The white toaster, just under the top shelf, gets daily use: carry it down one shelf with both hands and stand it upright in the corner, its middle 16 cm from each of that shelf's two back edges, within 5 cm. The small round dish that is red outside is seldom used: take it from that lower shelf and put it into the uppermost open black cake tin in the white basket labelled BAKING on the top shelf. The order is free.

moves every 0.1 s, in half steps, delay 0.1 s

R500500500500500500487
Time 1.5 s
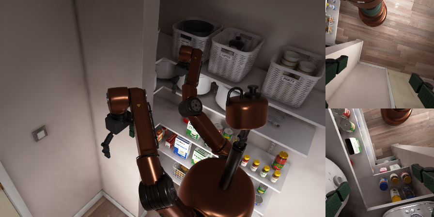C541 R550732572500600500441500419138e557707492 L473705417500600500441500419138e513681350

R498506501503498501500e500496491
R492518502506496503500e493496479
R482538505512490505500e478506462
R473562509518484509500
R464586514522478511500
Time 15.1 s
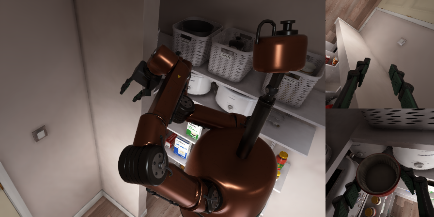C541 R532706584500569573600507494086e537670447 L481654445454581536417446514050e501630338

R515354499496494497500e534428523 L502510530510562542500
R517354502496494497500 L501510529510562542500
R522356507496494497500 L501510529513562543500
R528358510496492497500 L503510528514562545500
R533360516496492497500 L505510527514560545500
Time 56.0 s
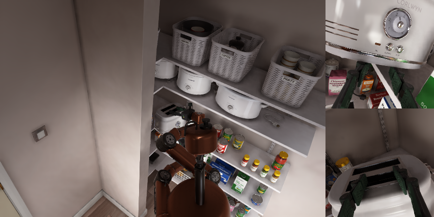C541 R552812609442538572578501563066e530783495 L559859594458515589590498543049e530843467

R543514543502530499500e487532514 L510474558498532505500
R540512538502530499500e483534507 L507474557500532504500
R537512533501532497500e481534498 L504474552500532504500
R534512527501532497500e478536493 L502474546500532504500
R531514525499532498500e479534490 L501472540501532506500
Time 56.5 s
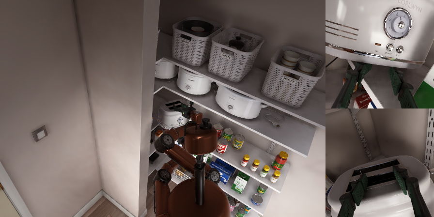C541 R561812622460535585591501542066e528789499 L564859606481516597598498520048e529842467

R525514518499530498500e480532488 L496474536503532505500
R522514516498530496500 L495474534503532505500
R519514510498528496500 L493474531502532504500
R516514505498524496500 L493472526502528504500
R512514501496520497500 L492474520502522504500
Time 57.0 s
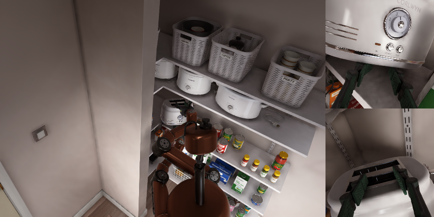C541 R566812629482533593598501519066e524796497 L565859613506516599600498494048e525843467

R507516496496514497500 L493476517502514504500
R507516492496508497500 L495476512502508504500
hold
hold
R502514486495500496503 L496476505501500502500
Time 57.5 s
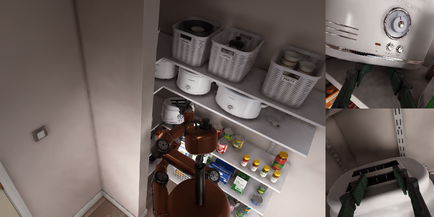C541 R567812631491533594600502509066e523799495 L564859615515515598599499485048e526846466

R500514487495500496503
R500514487495500496503
R502514486496498497503
R502514486496498497503
hold
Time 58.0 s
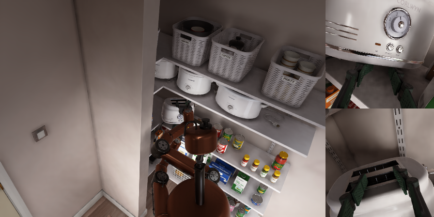C541 R567812631491533594600502509067e522799495 L564859615515516598599499485048e526846466

hold
hold
hold
hold
hold
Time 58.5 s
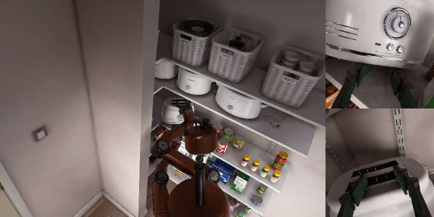C541 R567812631491533594600502509067e522799495 L564859615515516598599499485048e526846466

hold
hold
hold
hold
hold
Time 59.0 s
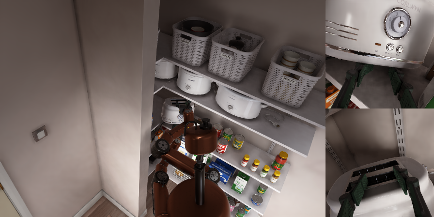C541 R567812631491533594600502509067e522799495 L564859615515516598599499485048e526846466

hold
hold
hold
hold
hold
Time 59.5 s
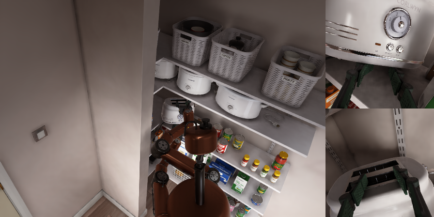C541 R567812631491533594600502509067e522799495 L564859615515516598599499485048e526846466

hold
hold
hold
hold
hold
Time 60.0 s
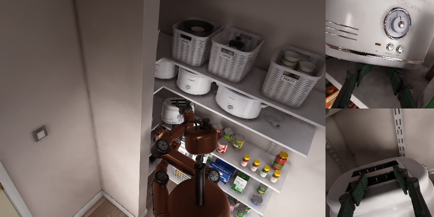C541 R567812631491533594600502509067e522799495 L564859615515516598599499485048e526846466

hold
hold
hold
hold
hold
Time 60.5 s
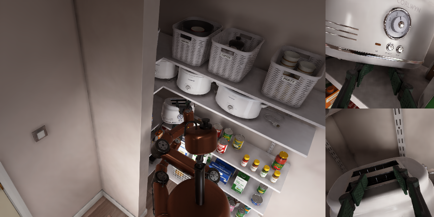C541 R567812631491533594600502509067e522799495 L564859615515516598599499485048e526846466

hold
hold
hold
hold
hold
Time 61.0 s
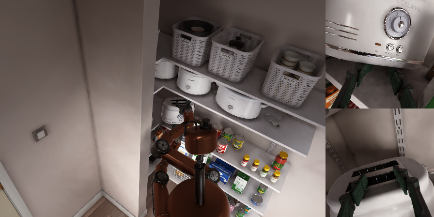C541 R567812631491533594600502509067e522799495 L564859615515516598599499485048e526846466

hold
R501520488 L496480505
R502524490 L496484505
R501528493e497512504 L496488505
R501528493e498508501 L496488505e514494502
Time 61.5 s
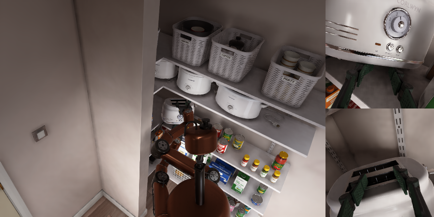C541 R567813631491533594600502509068e522800496 L564860615515516598599499485048e526846466

R502526490e497506499 L496484502e510488502
R502522490 L496482502e507490501
R500520496494498497500 L496490497e497498499
R499522503491498496500 L496498493e490508498
R500518509 L498502492
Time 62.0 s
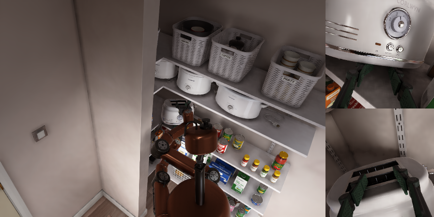C541 R567815632491534593600501509068e522801497 L564862615515516597599499485047e527846466

R501516515493500499497 L496502493
R500514513496500500500 L494500485
L493498470
L490498451
L488500438
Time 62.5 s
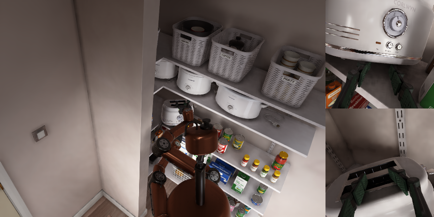C541 R567817634491538592600500509064e524799499 L564862611515515598599500485049e521846466

R501506502 L490502433
R503506501 L493504434
R503506496 L496500439
R505510488 L496496444
R505512479 L497494454
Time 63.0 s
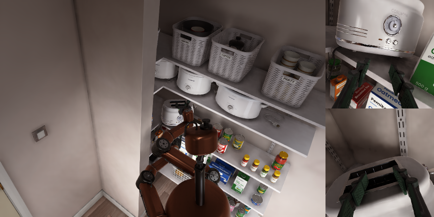C541 R566817633491538592599500510066e523800499 L561862596515515598599500485050e502838461

R505514475502502499500 L497494468
R504516473e488514477 L500496482
R503516476e491508478
R504516478
R504514482 L503502501
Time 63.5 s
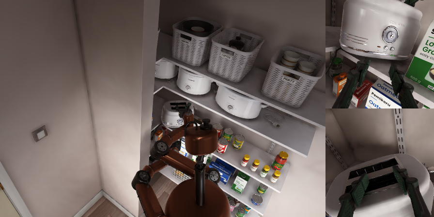C541 R567819627490536593599501510066e521802494 L560860590515515598599500485050e496835458

R503508489
R502506490
R503506492500502500503
R502506495500502500503
L500500500
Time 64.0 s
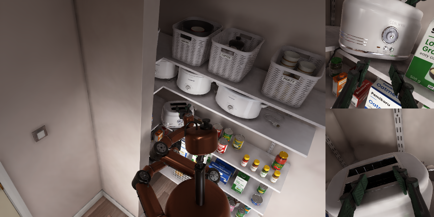C541 R567820626491536593599500510067e520803493 L560861590515515598599500485050e496835458

hold
hold
hold
hold
L504498500
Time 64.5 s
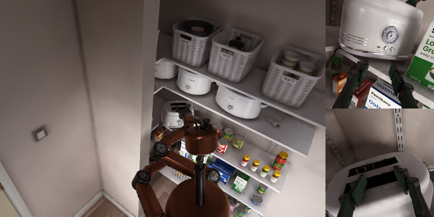C541 R567820626491536593599499510069e520803493 L560861590515515598599500485050e496835458

hold
hold
hold
hold
hold
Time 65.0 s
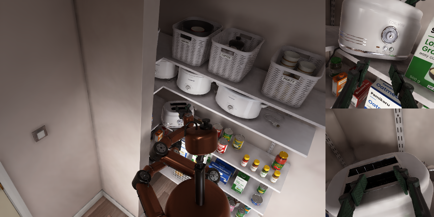C541 R567820626491536593599499510069e520803493 L561861591515515598599500485050e496835459

hold
hold
hold
hold
hold
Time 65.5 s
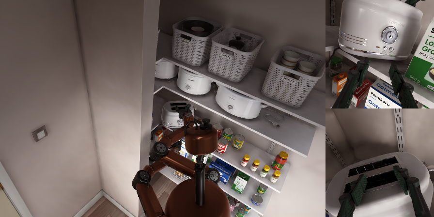C541 R567820626491536593599499510069e520803493 L561861591515515598599500485050e496835459

hold
hold
hold
R503500494501502502500 L502508487500502500500
R504492491504502503500 L504522473
R505480488510502502500 L506546450500504500500
